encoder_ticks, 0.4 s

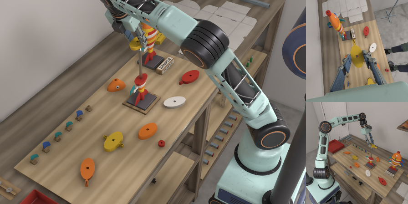R joints -39 33 -58 75 0 79 76, 557 -105 332, 1 -47 -88, -100 -3 0, 43. Torso joints 353. Base. Camera -76 821 1121, 37 -61 -70, -85 -52 0
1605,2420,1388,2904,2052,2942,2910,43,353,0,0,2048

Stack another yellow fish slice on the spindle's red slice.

1615,2426,1382,2901,2054,2945,2922,39,353,0,0,2048
